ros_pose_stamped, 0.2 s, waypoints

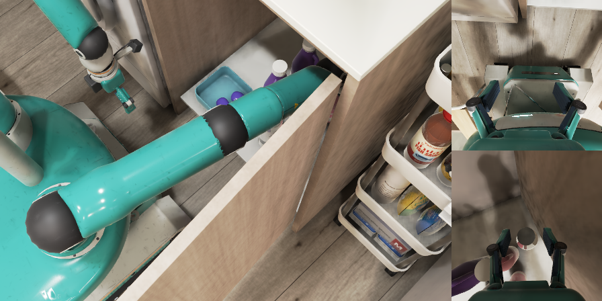R 803 -364 329, 62 -24 -75, -37 -93 0, 62. L 328 62 337, 0 0 -100, 0 -100 0, 96. Camera 158 -579 1432, 23 30 -93, 74 -68 -4
right_pose: {position: {x: 0.8026, y: -0.3636, z: 0.3289}, orientation: {x: 0.918, y: -0.176, z: 0.350, w: 0.066}}
right_gripper: {position: 0.0620}
left_pose: {position: {x: 0.3281, y: 0.0617, z: 0.3369}, orientation: {x: 1.000, y: 0.000, z: 0.000, w: 0.001}}
left_gripper: {position: 0.0960}

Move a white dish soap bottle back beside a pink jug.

right_pose: {position: {x: 0.8041, y: -0.3642, z: 0.3212}, orientation: {x: 0.917, y: -0.176, z: 0.352, w: 0.066}}
left_pose: {position: {x: 0.3280, y: 0.0617, z: 0.3370}, orientation: {x: 1.000, y: 0.000, z: 0.000, w: 0.001}}
